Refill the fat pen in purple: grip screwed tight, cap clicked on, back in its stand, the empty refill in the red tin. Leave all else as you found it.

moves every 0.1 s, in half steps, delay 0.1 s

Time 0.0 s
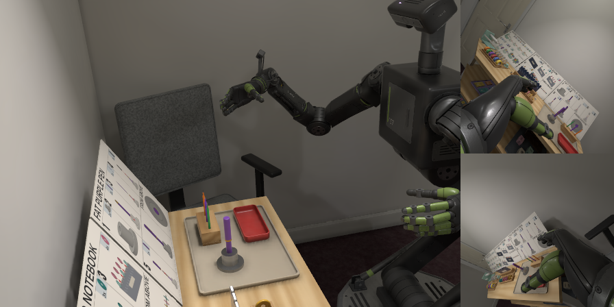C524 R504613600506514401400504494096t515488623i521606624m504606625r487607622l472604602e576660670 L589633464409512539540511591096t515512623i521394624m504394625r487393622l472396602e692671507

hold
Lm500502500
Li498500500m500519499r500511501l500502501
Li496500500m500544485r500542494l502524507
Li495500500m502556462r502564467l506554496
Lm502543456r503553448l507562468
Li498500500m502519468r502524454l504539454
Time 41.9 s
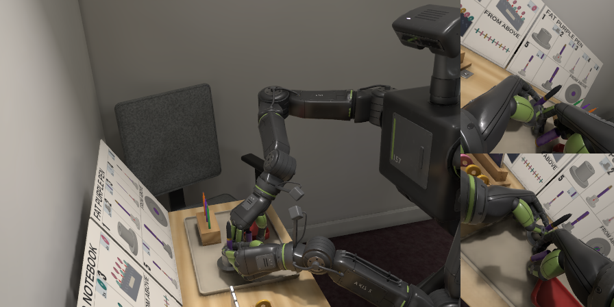C524 R503676495500600503411501453028t515525625i524568625m507569625r490541561l478539557e527610581 L491668485448528581584500554000t515461623i516440625m507455563r490457556l478458551e604685437

R500492500500504500500r500500504
R500482500500512500500l500500502
R502470500498522500500
R502458500498530500500r500499501
R502452500498534500500r500499501
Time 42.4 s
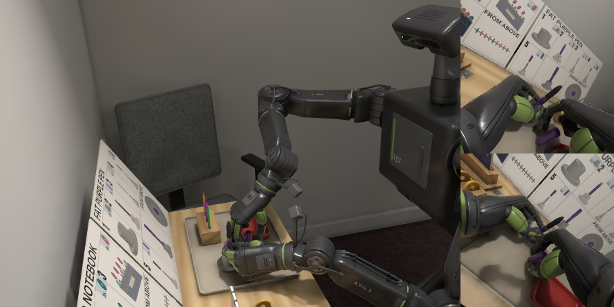C524 R503670495500600501406500467029t515525625i524569625m506569625r490541565l478539560e527608579 L491668486448528581584500554000t515461623i516440625m507455563r490457556l478458551e604685437

R502450500498536500500
R502454500498538499500t500504499m500499500
R498456499496536499500t501508498i500497499m500497499r500500499l501500499
R491464498490532500500t500503500i500499500m500499500r500500501l501500500
R487476497480526503500t500505499i500498500m500498499r500500499l500500499
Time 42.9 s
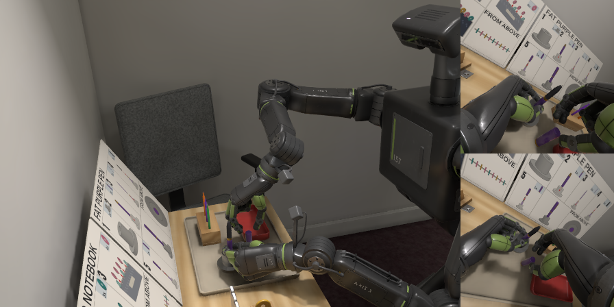C524 R502659495500600496400500500021t515530624i524567625m506567625r490540565l479539559e527602574 L491668485448527581584500554000t515461623i516440625m507455563r490457556l478458551e604685437

R483486496474524504500t500507499i499497500m500496499r500500497l500500497
R478490495472522505500t500499500i500501500m500499500r500500501l500500501
R478492495470522505500t500502500i500499500m500498500r500501500l501500500
R478492495470522505500t500494501m500501501r500500502l500500502
R481494490472518505500t500499500i500500501
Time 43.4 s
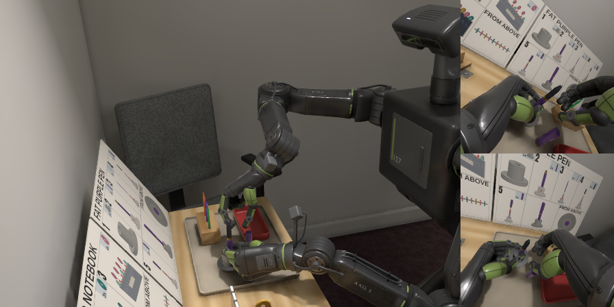C524 R496656492493595471402499522018t515532624i524566625m506564625r490540565l479539559e527606578 L491668486448528581584500554000t515461623i516440625m507455563r490457556l478458551e604685437

R482494486474516504500t500504499i500498499m500498499r500500499l500500499
R486496483479512505500t500499500i500498500m500499500r500500501l501500500
R490500478483504506500t500498501
R492500477487500505500m500501501l500500501
R496500482490500502500
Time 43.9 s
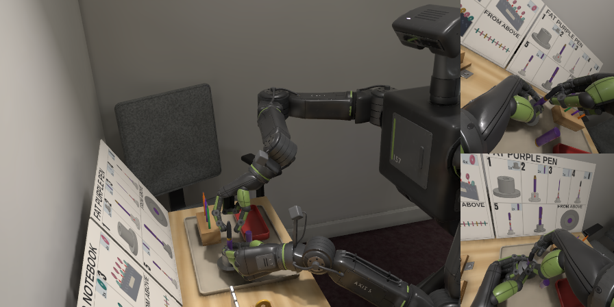C524 R491655486486588455404500530019t515530624i524564625m507564625r490540566l479539559e526611577 L491668486448528581584500554000t515461623i516440625m507455563r490457556l478458551e604685437

R499500488494500501500
hold
hold
hold
R503498503t500506500i500496500m500495500
R503498505
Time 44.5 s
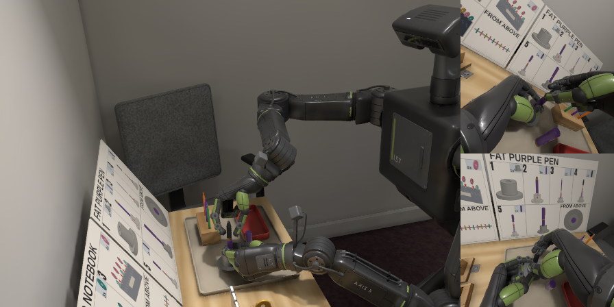C524 R491656485486587452405500530018t515530625i524563625m506564625r490540566l479539560e526612577 L491668485448528581584500554000t515461623i516440625m507455563r490457556l478458551e604685437

Rt500506500i500495500m500495500
R500498502t500505500i500495500m500495500
R500498502500492500500t500505500i500495500m500495500 Lt505463479
R500498502500482500500t500500499i500495500m500499500
R499498502500472500500t500500499i500495500
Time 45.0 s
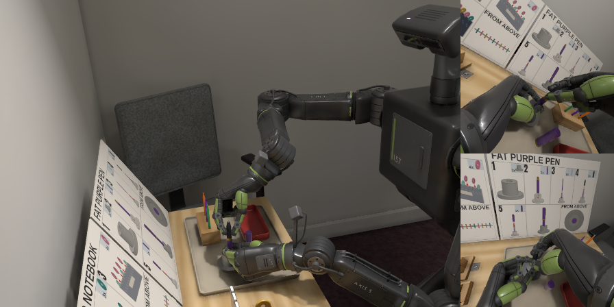C524 R491656485489587452403500524007t515535625i524556626m507558626r490540566l479539560e527612580 L491668485448528581584500554000t515461623i516440625m507455563r490457556l478458551e604685437

R499498502498466500500t501512496i499496498m499494497r500500499l500500499
R498498500498464500500t502522493i498493497m499489496r500500497l501500497
R498498500500462500500t502527490i498491495m499488494
R498496500500462502500t502522492i498491496m500489495r500500497
R498496500499462502500t501518493i498493497m500489495r500500497l501500497
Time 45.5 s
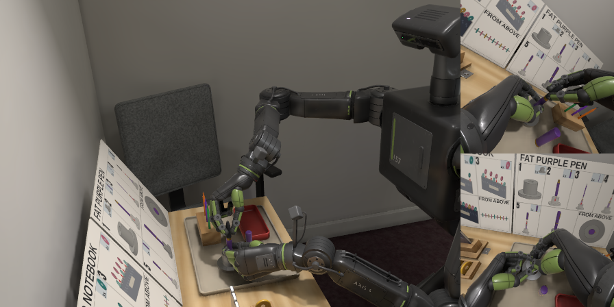C524 R491656486504587450400500493003t516538624i524555625m506557626r490540564l479539557e529612586 L491668486448528581584500554000t515461623i516440625m507455563r490457556l478458551e604685437

R498498500498462500500r500500497
R498498500500464498500t499518493r500500497
R498496499500464500500m499490495r500500497l500500498
R498496499500466502500
R500496500498478500500r500501497l500500498
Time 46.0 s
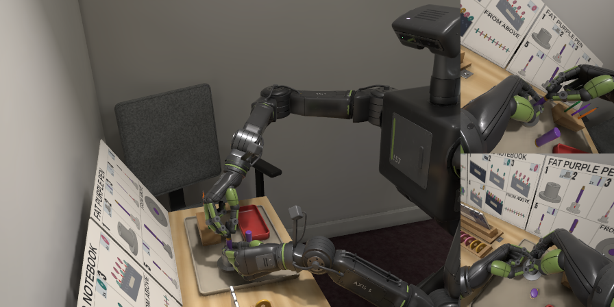C524 R490656486521587455410500457003t517538624i523555625m507557626r491540559l479539554e530612590 L491668486448528581584500554000t516461623i516440625m507455563r490457556l478458551e604685437

hold
R502496500500498500500
Rr499501499l500501499
hold
hold
R503496497512500507500t499509497i499496499m500495498e497476486
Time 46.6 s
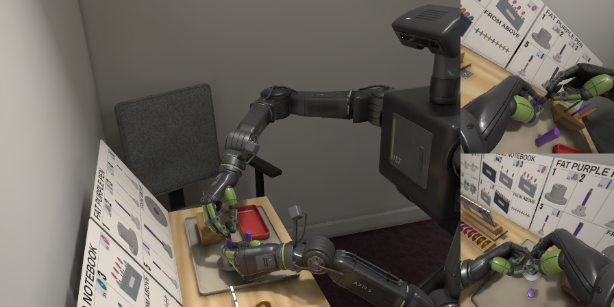C524 R490656486523587456412500453003t516538624i523555625m507557626r490541557l479540552e530612590 L491668486448528581584500554000t516461623i516440625m507455563r490457556l478458551e604685437

R505496495526500512500t501500500i500499500m500499500r501500500l500499500 Le499498496
R506494492532500515500t500498500i500502500m500502500
R504494491533500517500t500496500i500504500m500505500
R504500493531500517500t499494500i500507500m500507500r500499502l501500502
R504496493530500515500t499494499m500505500l501500503
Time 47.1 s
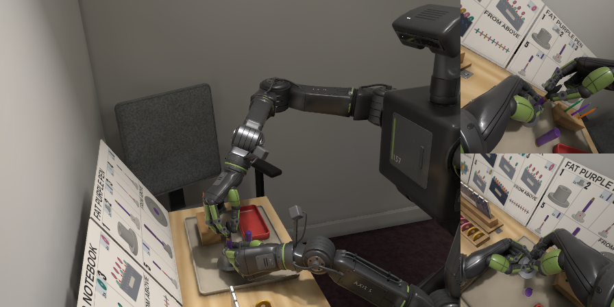C524 R491656485512597478412500453010t516534625i523558625m507560626r491541557l478539552e528602580 L491669485448528581584500554000t516461623i516440625m507455563r490457556l478458551e604685436

R507496494530500515500t499497499m500502500r499499506
R505496495528502516500t499498500i500503500m500501500r499500504l500500505
R503496497519516510500
R501496498507534502500r500500502
R502500500502562500500r500500502l500500502
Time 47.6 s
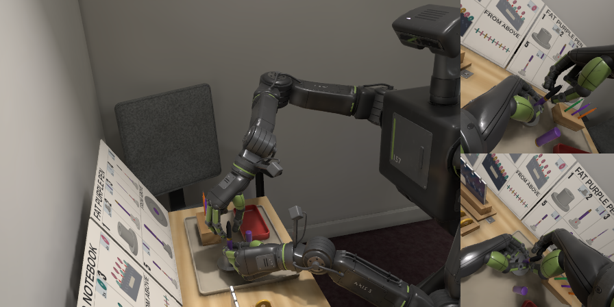C524 R491655484500600499409500458020t515529625i524564625m507564626r490540562l479539557e527596571 L491668485448528581584500554000t515461623i516440625m507455563r490457556l478458551e604685436

R502498500500588500500r500500502
R502496500500600500500r500500502
R502498500500602500500t500502499m500499499r500500502
R502500500500602500500t500507499i500498500m500497499r500500501
R502498500500600500500t500506500i500496500m500495500e516532406
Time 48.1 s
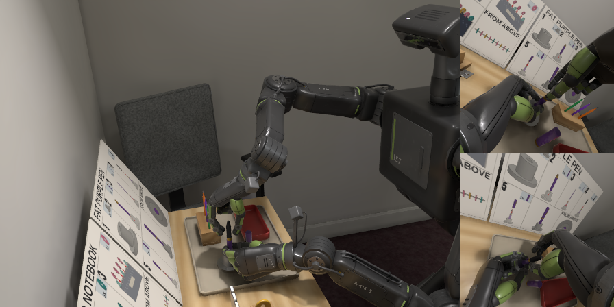C524 R490655484500600500409500542019t515530624i524564625m507564625r490540566l478539559e529596546 L491668485448527581584500554000t515461623i516440625m507455563r490457556l478458551e604685436

R504498501500600500500t500504500i500495500
R505500503500596500500t500503500i500495500m500495500
R502498501500574500500t500504500i500495500m500495500
R502498501500546500500t500504500i500495500m500495500
R501498504500508500500t500499500i500495500m499500500
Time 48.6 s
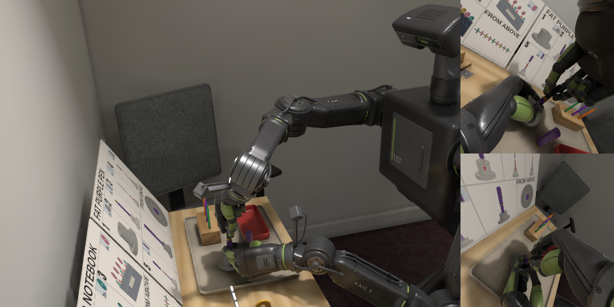C524 R491655484500600500468500595007t515536625i524558625m507558626r490540566l478539559e536603526 L491668485448527581584500554000t516461623i516440625m507455563r490457556l478458551e604685436

R501498504500472500500
R499498504500438500500t501507498i499498499m500496498
R501498504500412500500t501512497i499498499m500494498r500500497l501500498e468480582
R500498502500398500500t501509498i499498499
R500498502500392500500t499509497i499496498r500500497l501500497e475488601
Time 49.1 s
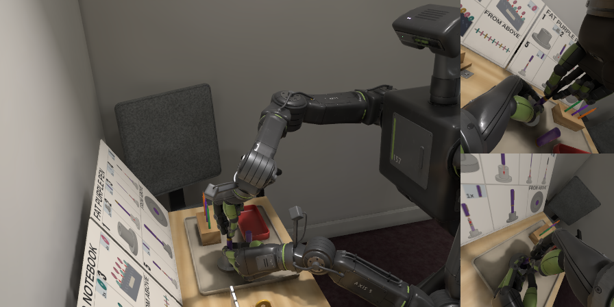C524 R491656484500600500428500570003t516537624i524556626m506556625r490540564l479539558e530599543 L491669485448528581584500554000t516461623i516440625m507455563r490457556l478458551e604685436

R502498501500390500500t498509497i499494498m500495498r500500497e479504608
R502498501500390500500t498511496i499494498l500500498
R502498501498390500500t498513496i499494498m500494498r500500497l500500498
R502498501498390500500t498514495m500494497r500500497l500501498
R502498501500396500500l501501498
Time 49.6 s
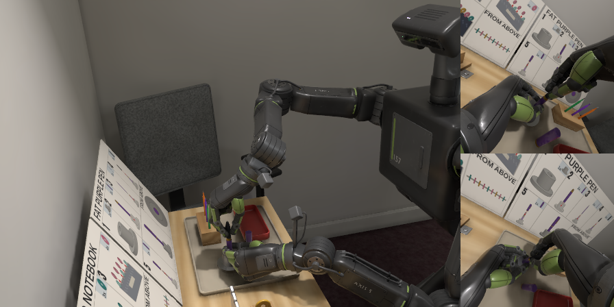C524 R491655484500600500403500474002t517537624i524555625m506555626r490540560l479539555e526600570 L491668485448528581584500554000t516461623i516440625m507455563r490457556l478458551e604685436

R500498500500402500500m499493496r500501498l500501498
R500498500498418500500r500501498l500501498e502518533
R500498500498440500500
R500498500498464500500
R500498500500484500500t498513495m500494497r499501499l500501499
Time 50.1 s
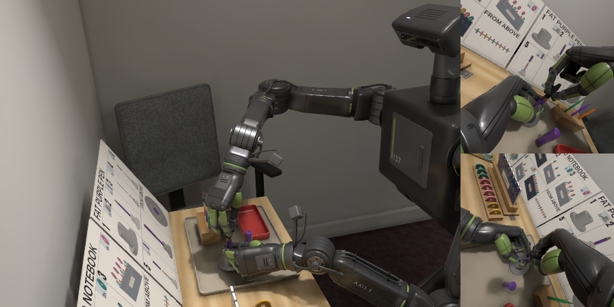C524 R491655484500600500446500416002t516538624i524554625m505555625r490541557l478541552e527605578 L491668485448528581584500554000t516461623i516440625m507455563r490457556l478458551e604685436

hold
hold
R504498499500516500500t498510496i499495498m500495498r500501500
R504498499500534500500t499504499i500498499m500498499
R504498501500558500500t500499500i500501500m500501500r500499500
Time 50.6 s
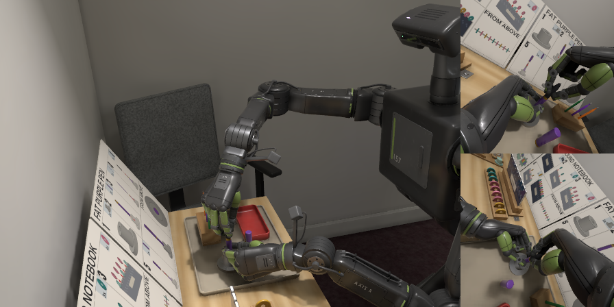C524 R491656484500600500443500418002t515538624i524554625m505555625r490542556l478542551e527604578 L491668485448528581584500554000t516460623i516439625m507455563r490457556l478458551e604685436

R502498501500578500500t501498500i500504500m500503500r500499500
R502498500500592500500t501496500i500506501m500505500
R501498498500602498500t500493500i500510500m500508500r500500502l500498503
R501498498500608500500t500493500i500507500r500501505l500499503
R502498500502612500500t499496500m501504500r500499505l500499503
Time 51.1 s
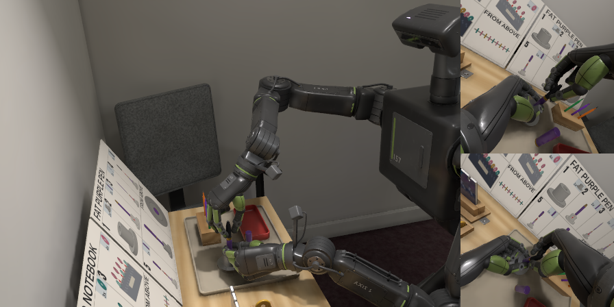C524 R491655484501600499401500484016t515531624i524562625m505562625r490541558l478541552e527598563 L491668486448528581584500554000t516461623i516440625m507455563r490457556l478458551e604685436

R502498500502612500500t500501500i500499500m501499500l501498504
R502498501502612500500r500500502
R504498501500610500500t500506500i500496500m500495500r500500505l501499505
R504498501500606500500t500505500i500496500m500495500r500500504
R504498501500592500500t500505500i500496500m500495500 Lt503464479i512552460
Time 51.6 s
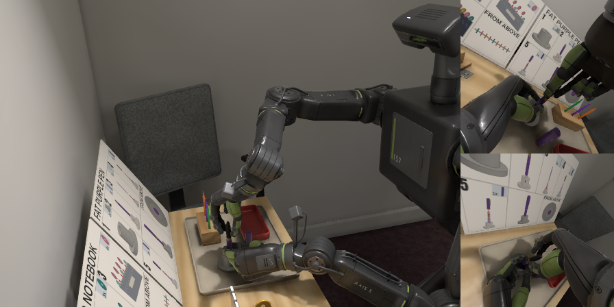C524 R491655484500600499429500570016t515531624i524562625m506562625r490540563l479539558e530600541 L491668485448527581584500554000t516461623i516440625m507455563r490457556l478458551e604685437

R504500501500566498500t500505500i500495500m500495500
R503498503500534500500t500505500i500495500m500495500
R501498504500496500500t500503500i500495500m500495500
R499498504500462500500t500501500i499499500m500499500
R499498502500430500500t500507498i499497499m500498499l500500499e477468565
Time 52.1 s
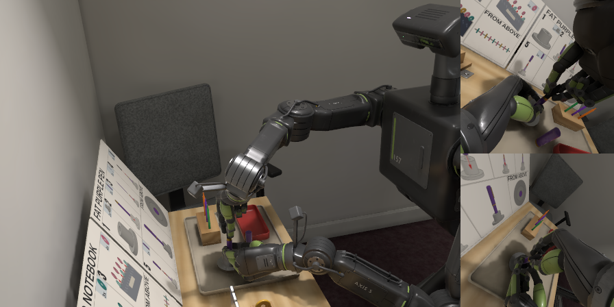C524 R491655484500600500465500594005t515536625i525556626m506555626r490540566l479539560e534603530 L491668485448527581584500554000t515461623i516440625m507455563r490457556l478458551e604685436

R500498502500406500500t501513496i498496498m500497498r500500497l500500497
R503498503500396500500i499495498l501500497
R503498503500392500500t501513496i499495498m499496498r500500497
R502498501500390500500t501513495i499493497m499495497r500500497l501501497
R502498500500390500500t501514494
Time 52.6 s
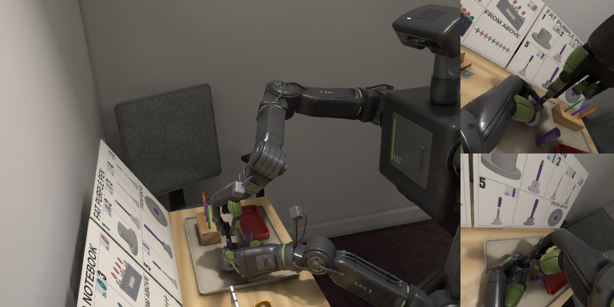C524 R491655484500600500404500530002t515538625i524556625m506555625r490540563l479539557e528595555 L491668485448528581584500554000t515460623i516439625m507455563r490457556l478458551e604685436

R502498500498390500500m500494497r500500497
R500498502498392500500t501513495r500500497l500500498
R500498502498400500500l500500498
R502498500498410500500
R500496498498426500500r500501498l500501498
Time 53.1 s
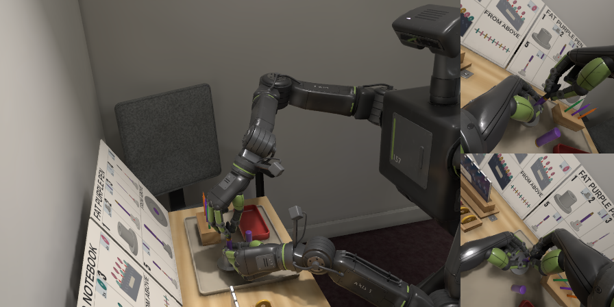C524 R491656485500600500422500437002t515538624i524556625m506554625r490540559l479540553e527600576 L491668485448528581584500554000t515460623i516439625m507455563r490457556l478458551e604685436

R500496500500446500500
Rt500507498i499497499m500497499r500500499
R502498500500508500500t499500500i500499500m500501500r500499501l500499501
R502498500500540500500t500498500i500502500m500502500l500499501e498504490
R504500499500568500500t500496500i500504500m500504500e495520481
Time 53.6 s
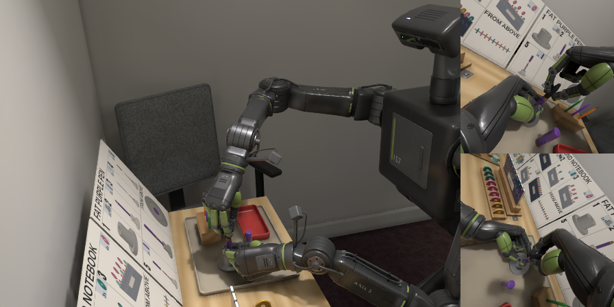C524 R491655485500600500440500420004t515537624i525556625m506555625r490540558l478540552e527602577 L491668485448528581584500554000t515460623i516439625m507455563r490457556l478458551e604685436

R502500500500586500500t501493500i500508500m500509500r500500502l500500502e493516463
R502498500500598500500t501493500r500500503l501499504
R501496498500606500500t500495500i499504500r500499503l500499503
R502500500502610500500t500499500r499501505
R502498500502612500500t500502500r499501505l500500504e509486391
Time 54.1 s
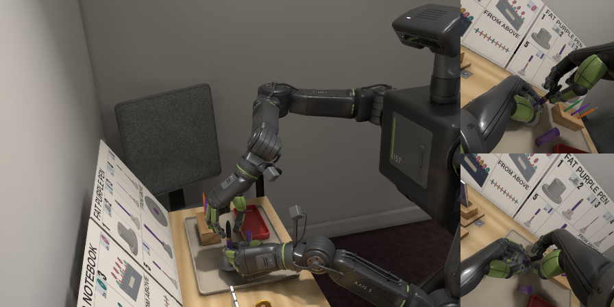C524 R491656484501600499400501494020t515529624i524564625m506564625r491539561l478539556e526603561 L491668486448527581584500554000t515461623i516440625m507455563r490457556l478458551e604685436

R502498501502614501500t500507499i500498500m500498500r500501503l501500503
R502496501502612501500t500505500i500496500m500496500r500500502l501500503
R502496501502608500500t500504500i500496500m500496500r500500501
R502498501502602500500t500503500i500496500m500496500
R502498501500578500500t499504500i500496500m500496500e532512420
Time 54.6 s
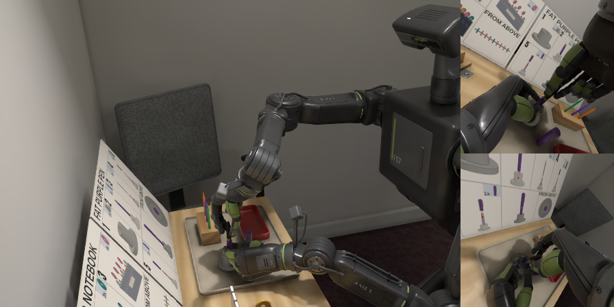C524 R491655484500600500444500583011t516534624i524560625m506561625r490540566l479539559e532605533 L491668485448528581584500554000t515461623i516440625m507455563r490457556l478458551e604685437

R502496501500550500500i500496500m500496500e528496446
R501496504500514500500t500499500i500495500m500496500
R501496504500482500500i500499500m500496500
R501500504500446500500m500495500
R500498502500416502500i500501500m500495500e473464576
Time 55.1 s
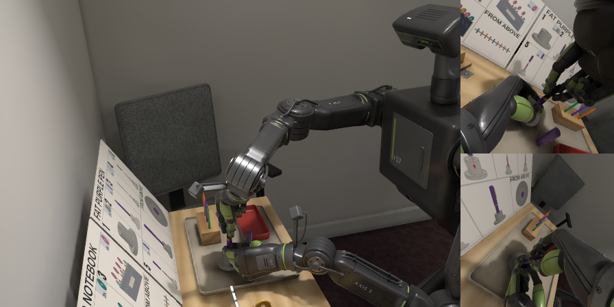C524 R491655484500600500465500594006t515534625i524556626m506556625r490540566l479539560e534603528 L491668485448527581584500554000t515461623i516440625m507455563r490457556l478458551e604685436

R500498502500398500500t500505499i500497499m500500499
R502498501500392498500t500511497i499494498m500499498r500500497l500501498
R502498501500390500500t501516495i498492497m500497497l501500497
R502498501498390500500r500500497e484502605
R502498501498390500500m500495498r500500497l501500498
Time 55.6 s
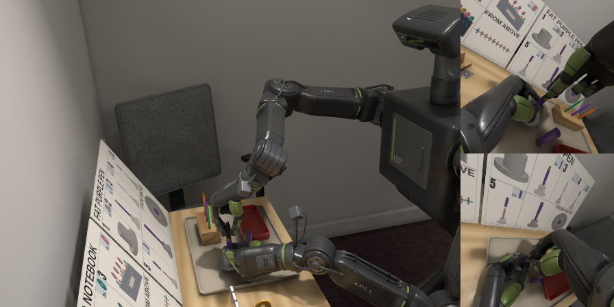C524 R491656484500600501402500519003t515537624i524556625m506554624r490540564l479539557e527596558 L491668485448527581584500554000t515460623i516439625m507455563r490457556l478458551e604685436

R502498501500390500500r500500497l500500498
R502498501500396500500l500500498
R502496500498406500500r500500497l500500498
R500498500498416500500
R500498500498436500500r500501497l500501498
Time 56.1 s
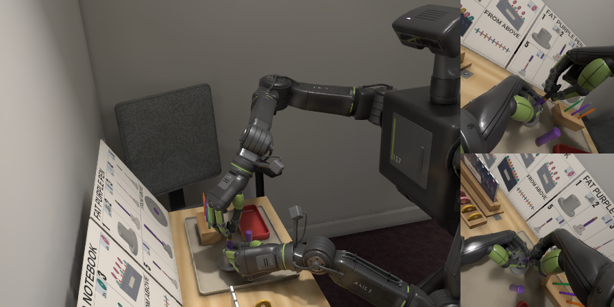C524 R491655485500600500428500431003t515537624i523556625m506553625r490540560l479539554e527601577 L491668485448528581584500554000t515461623i516440625m507455563r490457556l478458551e604685436

R502498500498456500500
R502496500500476500500t500511496i499493498m500497498r500501498l500501498
Rt500508497i499494498m500498499r500501498
Rl500501499
Rr500501499l500501499
